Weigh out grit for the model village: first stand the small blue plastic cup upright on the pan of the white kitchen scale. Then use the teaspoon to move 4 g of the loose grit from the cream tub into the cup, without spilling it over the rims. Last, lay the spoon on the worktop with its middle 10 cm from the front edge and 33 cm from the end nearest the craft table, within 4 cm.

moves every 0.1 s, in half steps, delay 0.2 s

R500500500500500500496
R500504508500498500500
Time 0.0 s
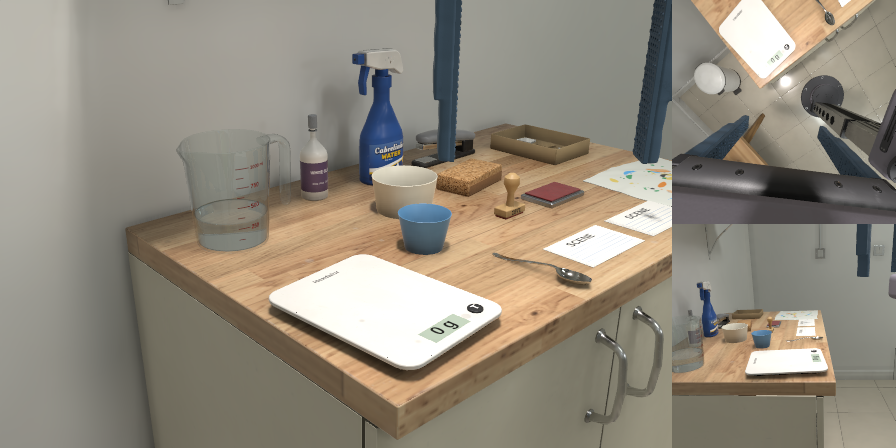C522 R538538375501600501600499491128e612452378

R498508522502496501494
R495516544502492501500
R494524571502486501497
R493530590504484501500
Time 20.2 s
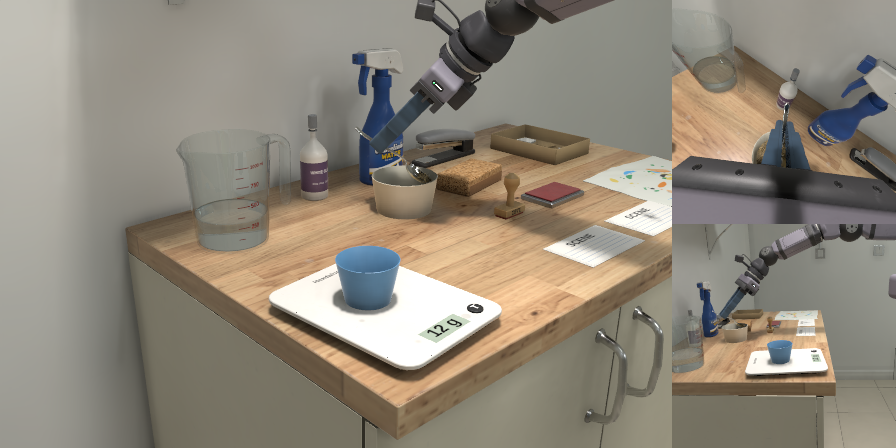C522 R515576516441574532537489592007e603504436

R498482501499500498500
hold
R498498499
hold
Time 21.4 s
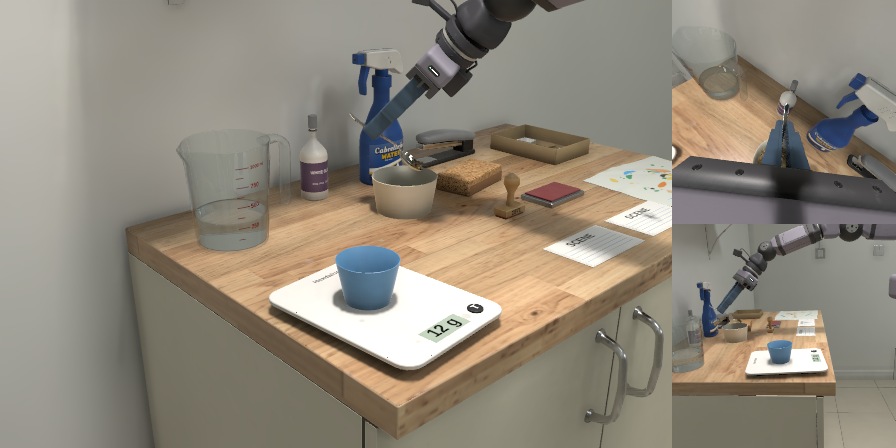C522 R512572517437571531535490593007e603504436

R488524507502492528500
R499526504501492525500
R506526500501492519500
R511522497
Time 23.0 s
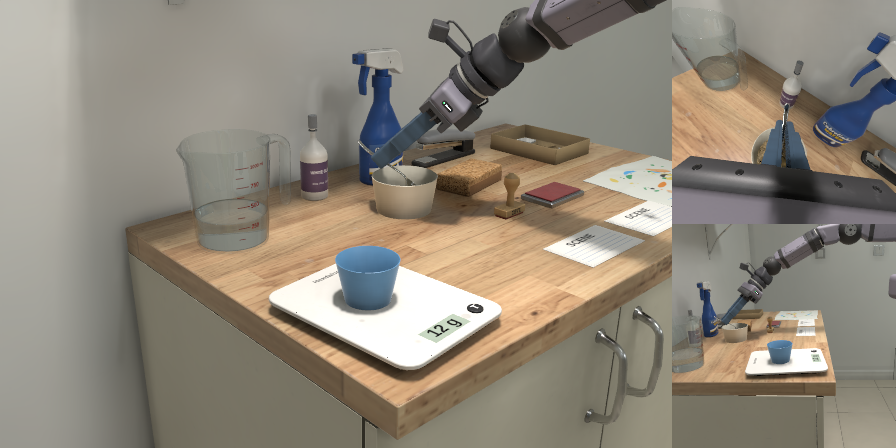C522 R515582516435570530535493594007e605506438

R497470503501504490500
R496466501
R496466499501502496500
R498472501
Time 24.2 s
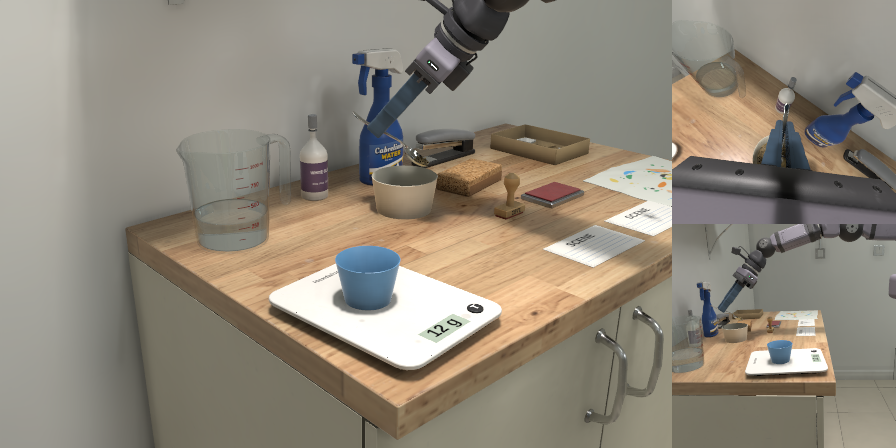C522 R514571517443576532537489592007e602504436

R488492469498496493500
R483492458496494491500
R480492446497490489500
R479492438495488488500
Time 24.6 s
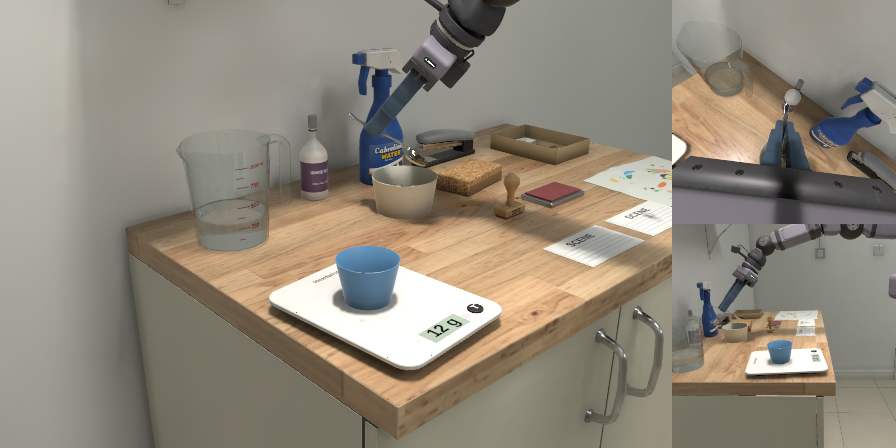C522 R513570513444577530535489593007e601502434

R474492426495486488500
R473500415496480486500
R472506404496476484500
R470510395494472484500
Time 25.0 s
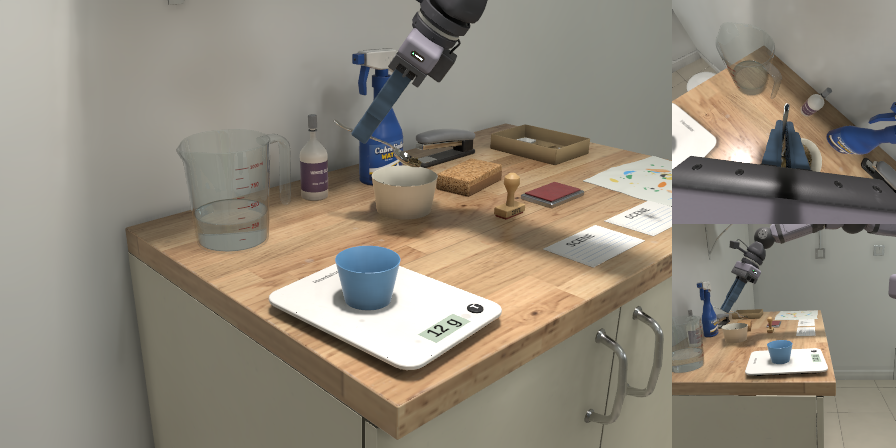C522 R507569497449583522524489597007e598498430

R470510389494470486500
R472510388496468486500
R475512386496468486500
R475512386494470484500
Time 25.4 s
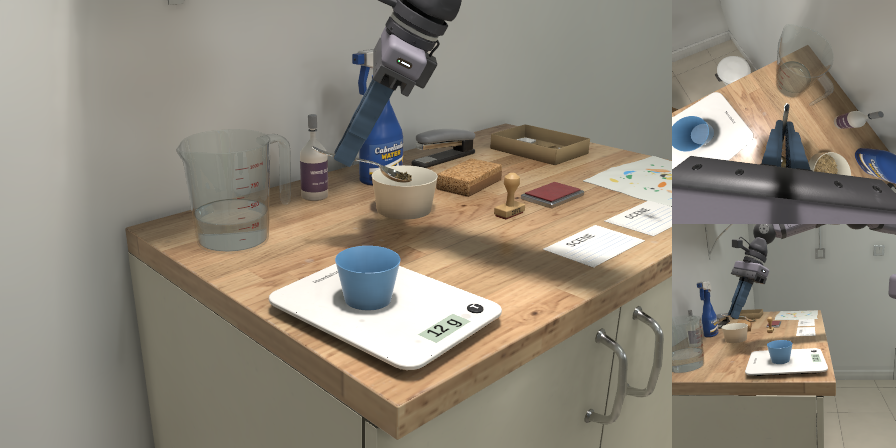C522 R502570478455589511504490599007e593495423

R476512389494470486500
R479512394495468488500
R484508399496468493500
R488506405495470496500
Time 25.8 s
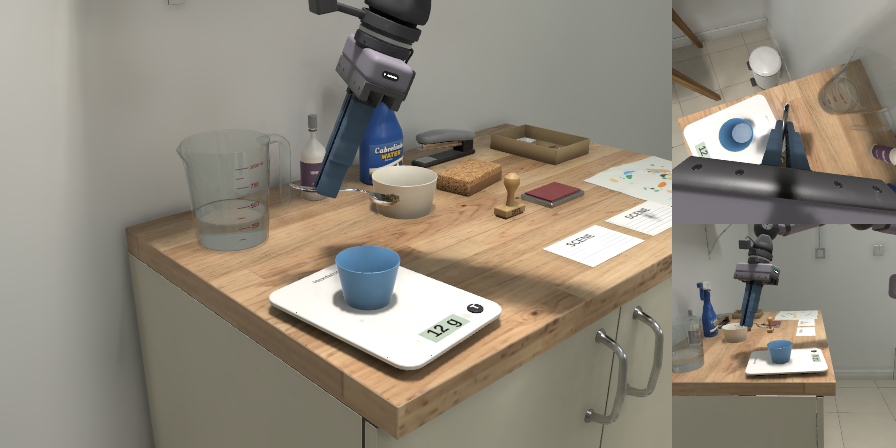C522 R496573450465594497478495597007e587497416

R492502414493472502500
R495500424492472506500
R497496439491476510500
R499496452489482516500
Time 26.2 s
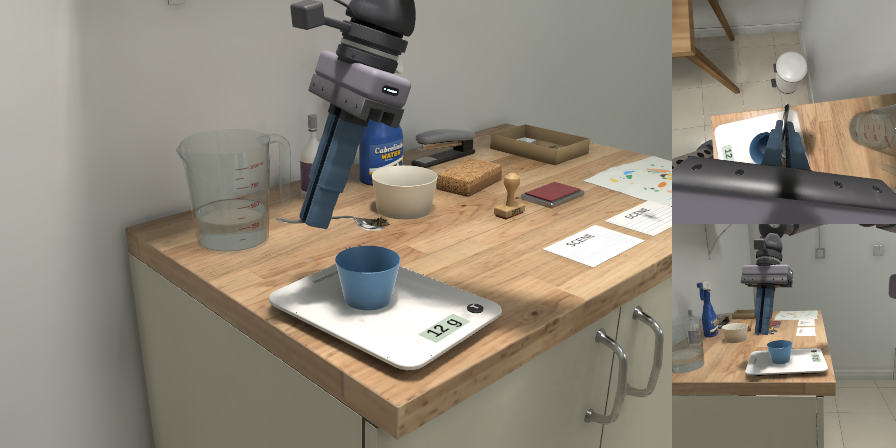C522 R493574430468594486456499590007e584495409

R502494471486488521500
R505492489484494525500
R506490502481498528500
R507490506481500528500
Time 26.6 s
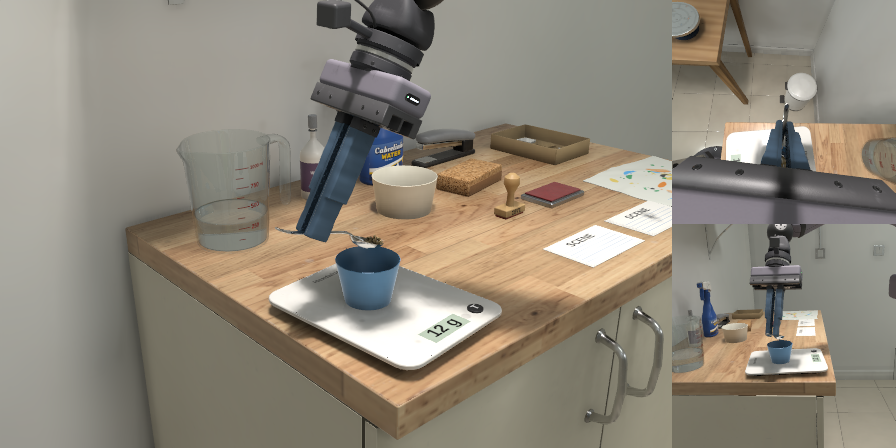C522 R493573421459587473445500584007e587487408

R508488507481500528500
R510486507483500530500
R512484508483500530500
R512484510481500530500
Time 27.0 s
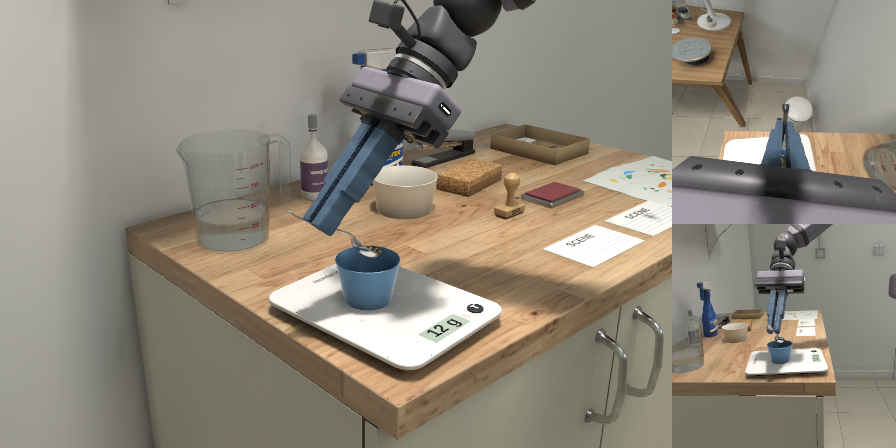C522 R495571422442572462445500584007e592482413

R512484510481498530500
R514488510481498530500
R514488510484500527500
R512492508485500523500
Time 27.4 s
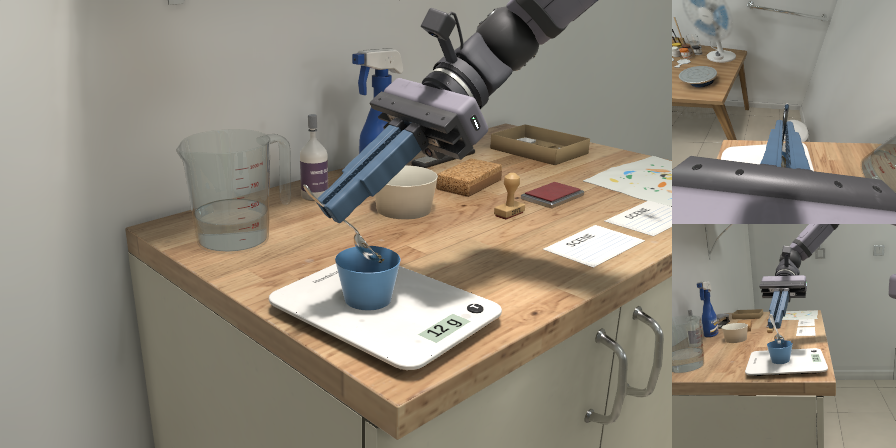C522 R498567424428552453445500584007e596483419

R509494505489500516500
R505498504495500509500
R500498500500500500500
R495500494507500490500
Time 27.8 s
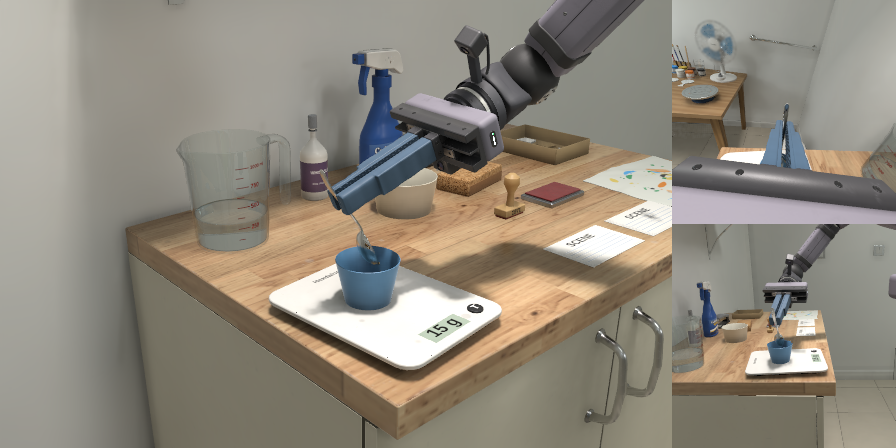C522 R500566426422536449445500584007e598488424

R488502490516500475500
R483504487520500466500
R481504486523500463500
R482506489526500462500
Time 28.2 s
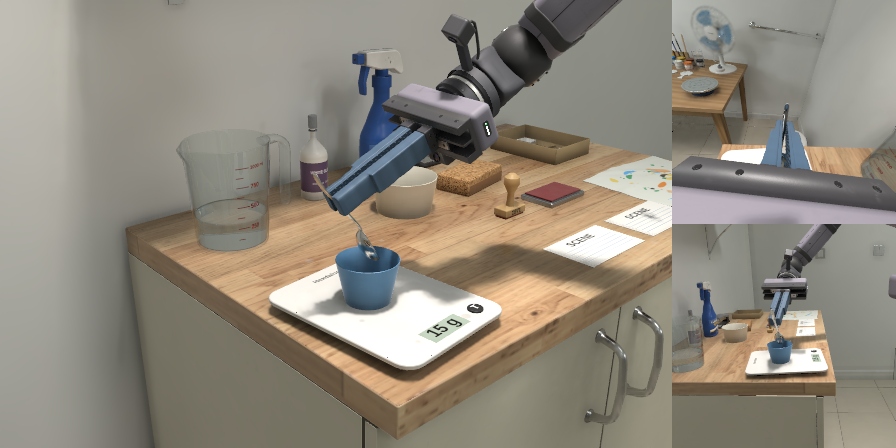C522 R499566425426548452445500584007e597485422

R486510492526500462500
R489510495523500465500
R493510496517500472500
R496508499511502482500
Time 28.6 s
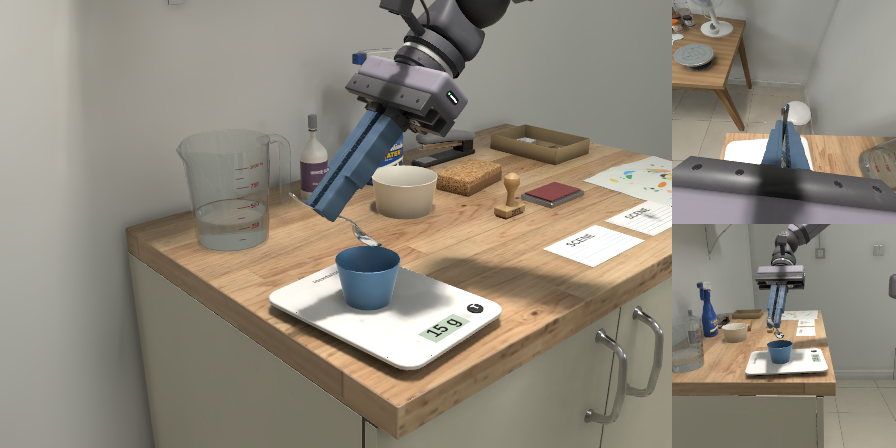C522 R495568422444574463445499583007e594480413

R500504500507502492500
hold
hold
hold
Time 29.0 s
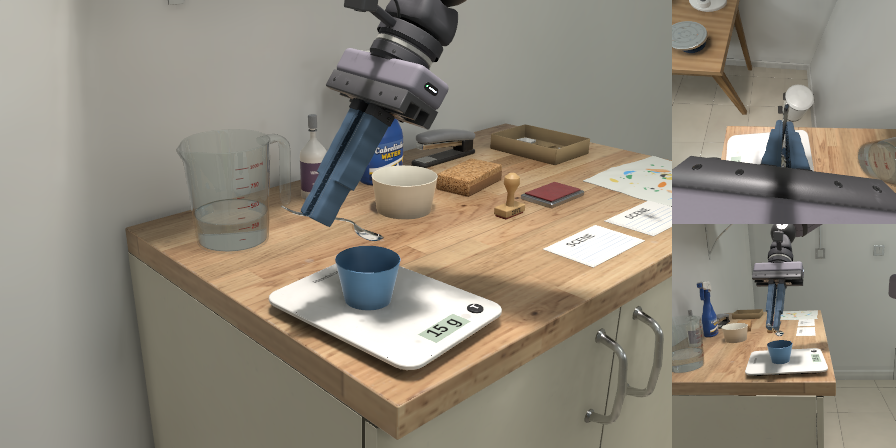C522 R494569422453583470445499584007e591482410

R500500513499504502500
R502498528499510502500
R506494552501518504500
R507492575502526507500
R508490594504534509500
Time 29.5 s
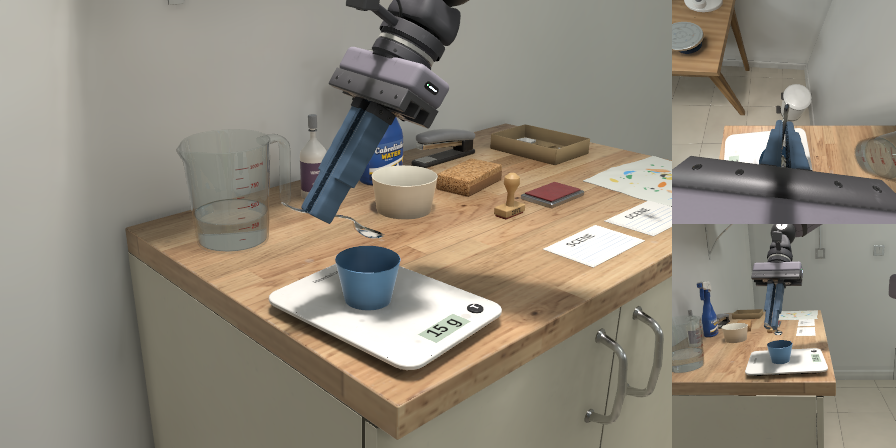C522 R494569424451582471447499585007e592482411

R511492603504538509500
R515492606504536509500
R517492607504532509500
R517494605504530507500
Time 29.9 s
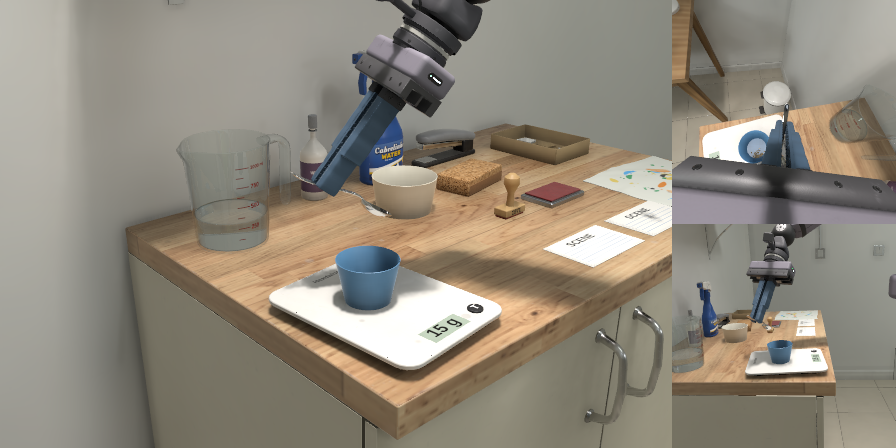C522 R496567444441579486470495595007e596479415

R518496603502528507500
R518498601502526507500
R520498602503524505500
R521498600503524505500
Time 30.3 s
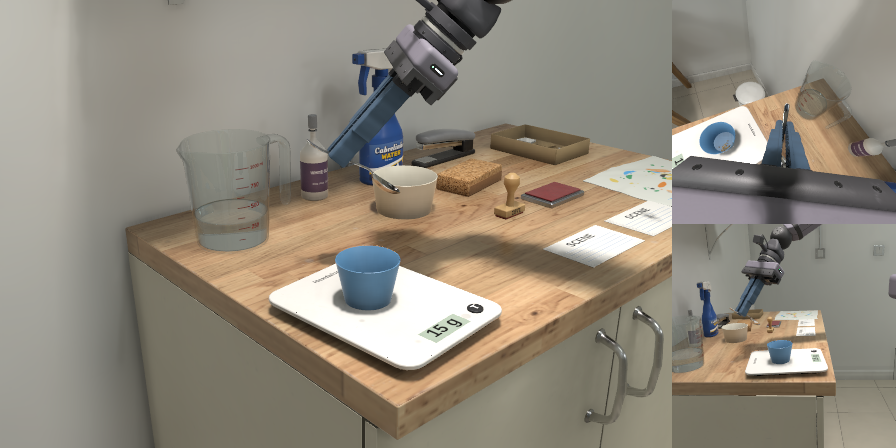C522 R500566467435576502493492599007e600480421

R521498598502524507500
R521500598504524507500
R522500594502524507500
R522506588502524507500
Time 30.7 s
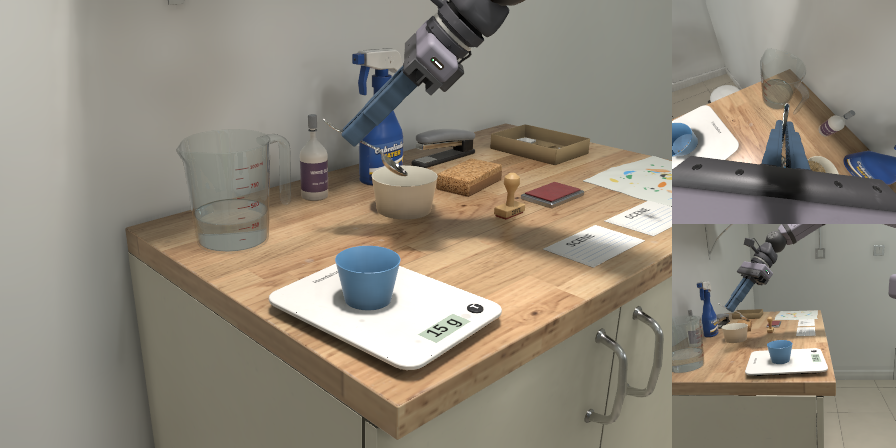C522 R504565488433573515511490599007e602485427

R520510581503522505500
R516512567503520505500
R515512556503516505500
R510510538501512502500
